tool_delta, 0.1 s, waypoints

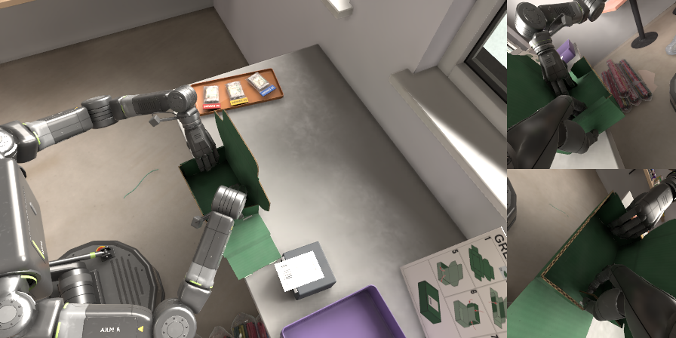R -24 1027 430, 38 91 -15, -34 29 90, 38, tips 20 43 123, 21 56 122, 2 137 116, -16 133 108, -28 100 105. L -160 1025 609, 3 100 -5, -46 6 89, 9, tips 16 -44 122, 21 -68 124, 4 -67 125, -12 -68 121, -27 -75 109. Base. Camera 1817, 1 87 50, 100 -1 0

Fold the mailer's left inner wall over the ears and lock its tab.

R507503512503502498485t502521490i500489495m503499501r500500500l500500500 L499503497503500500491t502472484i500514496m501515495r501506499l500500500 B500500501
